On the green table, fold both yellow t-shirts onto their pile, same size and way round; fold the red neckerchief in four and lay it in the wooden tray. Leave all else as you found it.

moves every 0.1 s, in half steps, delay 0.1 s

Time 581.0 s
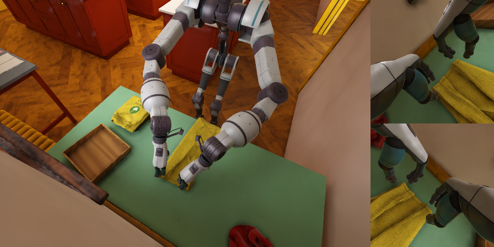C554 R476723339501600500484500401033t522531653i529585654m506585655e461653477 L507723323500600500577500564033t521469653i530415655m506415655e616662412

R500530496 L500530500
R500530496 L500530500
R498532498 L500528500
R498530500 L498528500
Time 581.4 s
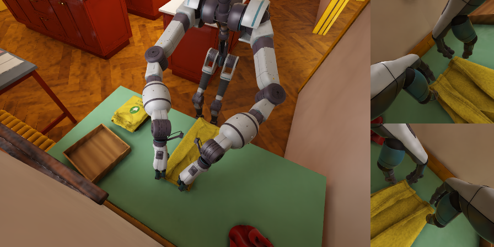C554 R476729338500600500484500401033t522531653i529585654m506585655e464656476 L507729323500600500576500565033t521469653i530415655m506415655e615665413

R500526500 L498526500
R500518500 L500520500
R500510500
hold
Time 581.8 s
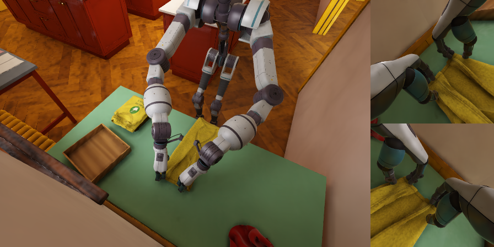C554 R475733338500600500484500401033t522531653i529585654m506585655e465658476 L507733323500600500576500565033t521469653i530415655m506415655e614666413

hold
hold
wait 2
L500502500
R500504500 L500504500
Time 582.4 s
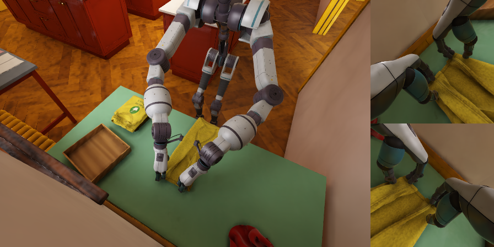C554 R475734338500600500484500401033t522531653i529585654m506585655e465658476 L507733323500600500576500565033t521469653i530415655m506415655e614666413

R500506500 L500508500
R500508500 L498508500
R500508498 L500508500
R500508500 L500506500
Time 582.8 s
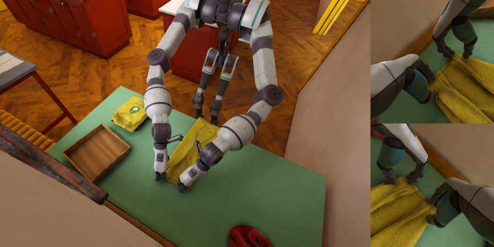C554 R475735338500600500484500401033t522531653i529585654m506585655e466658476 L507735323500600500576500565033t521469653i530415655m506415655e613667414

R500508500 L502508500
R500508500 L500508500
Ri501500500 L500510500
Rm500501499
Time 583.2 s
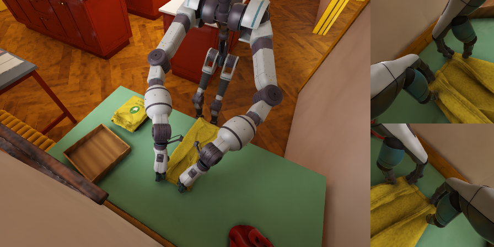C554 R476736338500600500484500401033t522531653i529585654m506585655e466659476 L507736323500600500576501565033t521469653i530415655m506415654e613667414

R500508500 L500508498
hold
R500508500i500501501 L500508500m499499500
Rt499500500m500500501 Li500499500
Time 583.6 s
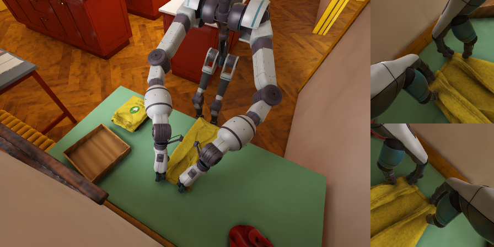C554 R475736338500600500484500401034t522531653i530585655m506585654e466659476 L507736323500600499576501565033t521469653i530415654m506415654e613668414

R500510500
Lt501501500
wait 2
Rt500503500i500496500m500496500 Lt500497500i500503500m500503500
R500510502t500505500i500494500m500495500 L502510500t500496500i500504500m500504500
R500508504i500494500m500495500 L504510502i500504500m500504500
